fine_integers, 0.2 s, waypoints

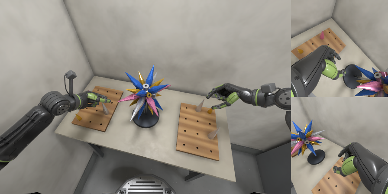R 424 -283 966, -7 65 -76, 99 14 3, 23, tips 15 21 125, 15 73 125, 6 44 74, -10 41 65, -21 39 59. L 474 187 918, 22 -81 -54, -71 -52 48, 23, tips 15 -20 124, 15 -73 125, 6 -43 74, -10 -40 66, -21 -40 59. Base. Head 0 52. Camera 97 0 1417, 62 0 -79, 0 -100 0
42398,-28272,96649,-16621,-19331,-6525,2269,1495,2069,12470,1539,7314,12542,612,4361,7399,-966,4058,6528,-2122,3879,5931,47373,18703,91839,21006,-7630,7043,2262,1491,-2047,12434,1530,-7297,12521,622,-4323,7398,-1003,-4001,6590,-2146,-3958,5934,0,0,0,2,9070

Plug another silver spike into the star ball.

39822,-30873,93917,-17726,-19823,-5568,2258,1507,2065,12472,1520,7254,12531,609,4382,7413,-969,3979,6559,-2094,3895,5852,48035,20097,90861,22954,-9142,6339,2275,1512,-2094,12459,1495,-7277,12503,614,-4299,7329,-1006,-3996,6646,-2125,-3960,5941,0,6,0,2,9087
